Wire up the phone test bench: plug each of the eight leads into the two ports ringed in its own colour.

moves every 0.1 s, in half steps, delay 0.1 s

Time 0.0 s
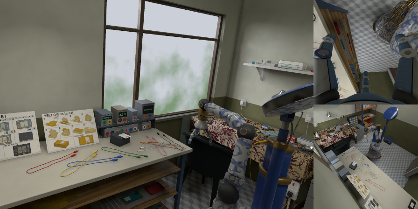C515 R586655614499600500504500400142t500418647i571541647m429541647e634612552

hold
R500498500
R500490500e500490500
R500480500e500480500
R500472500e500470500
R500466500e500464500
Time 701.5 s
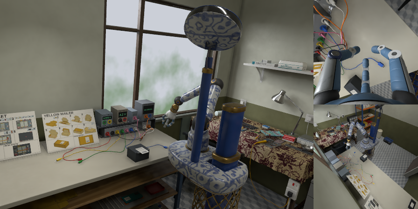C515 R535668713470592526566539436033t500476646i522512647m479512646e614567665

R500514466490530487500
R501514465490532487500e456484499
R500512466490532487500e460490503
R501512465489532489500e462492504
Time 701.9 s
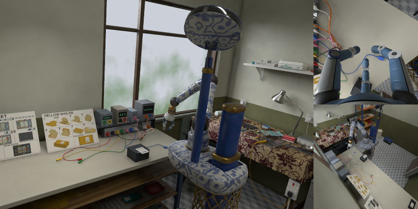C515 R535671705485596525552529420033t500476646i522512647m479512646e603561663

R501514465486532489500e465496504
R501514465486532489500e469502509
R499514465486532492500
R500514466486532492500
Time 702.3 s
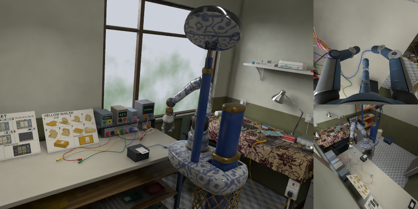C515 R536674697497598518533518407033t500476646i522512647m479512646e595560664

R501514467484532493500
R501514467484532493500
R501514467486532494500
R500514466486532497500
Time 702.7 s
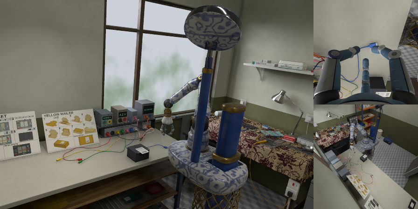C515 R536677690505600507510506401033t500476646i522512647m479512646e591561666

R503516469486532497500
R501528476489526497500
R501542484492516497500
R500546492494508500500
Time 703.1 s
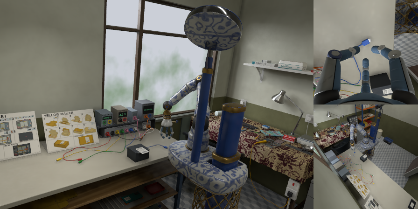C515 R536681684507600498490498401033t500476646i522512647m479512646e588563669

R500540497
R501526499
R500512500
hold
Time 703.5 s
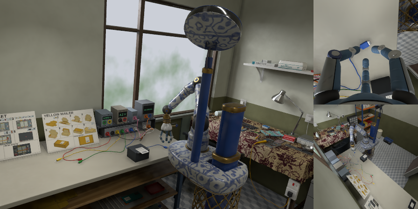C515 R536690683507600495486496401033t500476646i522512647m479512646e586568674

hold
hold
R500510500
R500522500
R501530501
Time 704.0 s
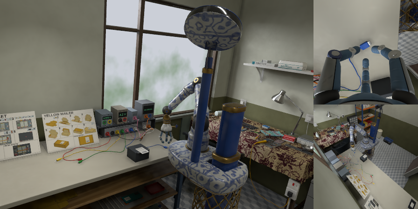C515 R536691683507600495486496401033t500476646i522512647m479512646e585569674

R501530501500502500500e493522518
R501528501
R501524501
R500520500
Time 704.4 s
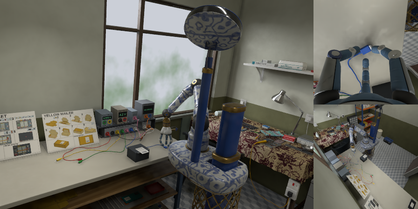C515 R537698683507600495486496401033t500476646i522512647m479512646e584573678

R500514500
R500512500
R500510500
R500506500
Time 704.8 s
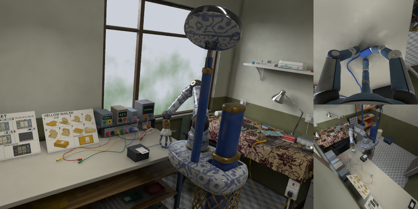C515 R537701683507600495486496401033t500476646i522512647m479512646e582575680

hold
Ri499500500
Rt500499501
hold
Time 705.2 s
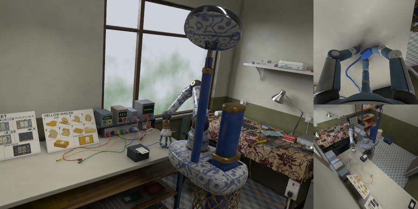C515 R537702683507600495486496401033t500476646i522512647m479512646e582576680

hold
hold
R500504500
hold
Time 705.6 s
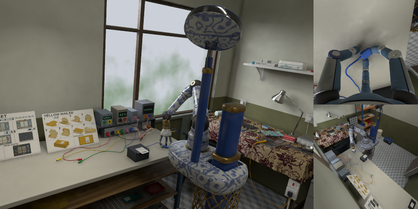C515 R537702683507600495486496401033t500476647i522512647m479512646e582576680

R500504500
R500504500499500499500
hold
Rt500498501
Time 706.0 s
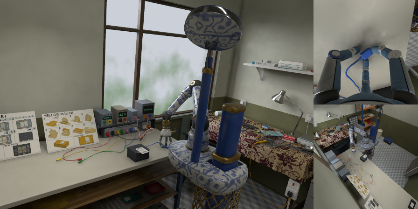C515 R537702684507600495486496401033t500476646i522513647m479512646e581576680

hold
Rt500497501m499501501
Rt500501501i497498500m502499501
Rt500501500i497498499m502499500
R500506500t500505498i493496497m506496497
Rt500507498i492496497m508496497
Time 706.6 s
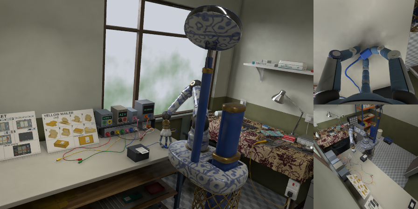C515 R537702684507600495486496401030t500477647i520511646m480511647e581576680

hold
Rm504498499
hold
hold
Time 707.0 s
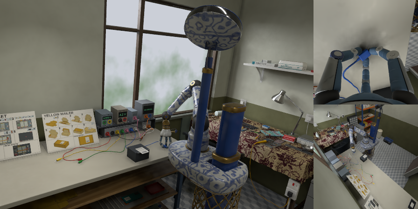C515 R537702684507600495486496401022t500481646i516510645m484510645e581576680

hold
R501500499
R501498499
R501492499
R500488500t500502499i499499499m502498499
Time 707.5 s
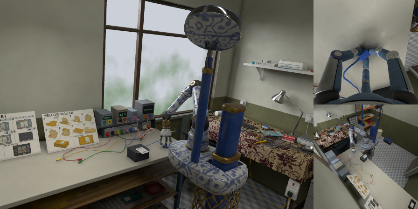C515 R537702683507600495486496401021t500481646i515509645m484510645e581576680

R500482500500496500500t500503499i498498500m503497499
R500480503500488500500
R501486504500480500500i497498499m504496498
R503494506500472500500t500504499
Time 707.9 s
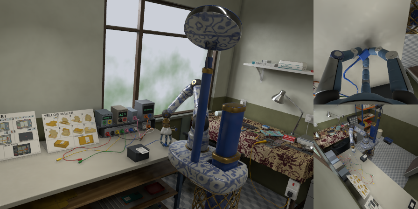C515 R537698684508600495492496400021t500481646i515509646m484510646e583574678

R500500506500466500500
R500500506500464500500
R503500506500464500500
R503500506500464503500t500503499i499500500m502497499
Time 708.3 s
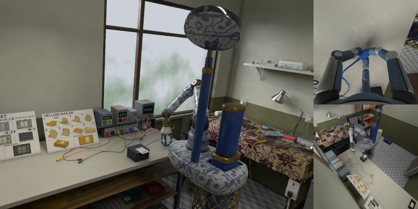C515 R537698685509600497516496401020t500481646i514508645m484509645e584574679

R503500506500464503500e514508506
R503500506500464500500t500502499i501500500m501497499
R503498506500464500500i501500500m501498499
R503498506500466500500t500501500i502501501m500498500
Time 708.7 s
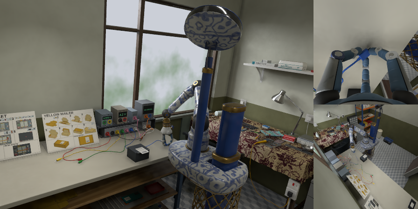C515 R538698686509600499539496408021t500481646i515509645m484509646e586576680

R503500506500464500500t500502499i500499500m501498499
R501500507501464501500t500503499i498499499m503497499
R503500506501464501500t500502499i499499499m502498499
R503500506500464500500t500502499i499500500m503498499
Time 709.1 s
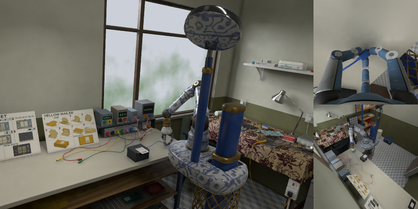C515 R538698688509600502562496422022t500481646i515509646m483509646e587576680

R503500506500464500500m502498499e513508504
R503498506500464500500t500503499m503498499
R503498506500464500500
R503500506500464500500
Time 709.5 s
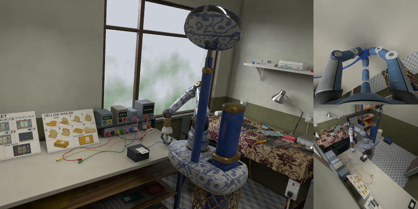C515 R539698689508600504583496444021t500481646i515509646m483510646e590577681

R503500506499464501500t500502499m502498499
R503500506500466503500i501500500
R503500506501466501500t500501500m501498500
R503500506500464500500
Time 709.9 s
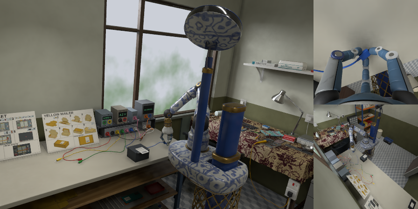C515 R539698691506600506595496468022t500481646i516509646m483510646e592578681

R503498506500464500500m502499499
R503498506500464500500t500501500m501499499e516508501
R503500506500466500500
R501500507500468500500
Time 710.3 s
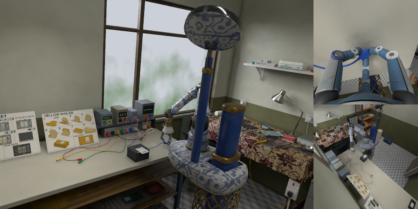C515 R540698692505600507600496492022t500481647i516509646m483510646e594579681

R503504506501474501500
R501508504501480501500t500500499
R501516501500488500500m501500500
R500522500
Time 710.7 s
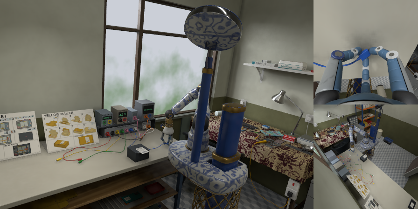C515 R540699693503600509599496513023t500480646i516509646m483510646e596580681

R499518499504500499500t500502500i499499500m503498499
R499510499508500497500t500505499i495497498m506496497
R500504497517500491500m507495497
R501504496525500489500t500503499i496498499m504497498
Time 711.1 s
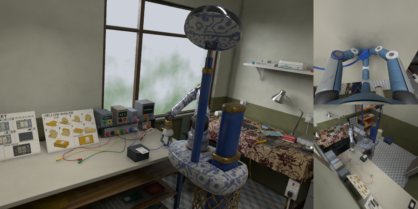C515 R540702693505599513599494514021t500481646i516509646m484510646e593581683

R501504493531500486500t500502499i498499499m503497498e442496501
R503504494533500484500t500501500i500501500m502498499
R503504494535500484500m501498499
R501504496537500483500m502497499
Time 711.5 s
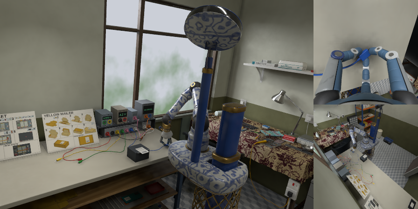C515 R540701692513593535598482511021t500482646i515509646m484510646e582580682

R501506496537502483500i498499500
R500506497537502483500e415544509
R500506497537500483500i499499500
R501506496534500483500i500500499m502497499
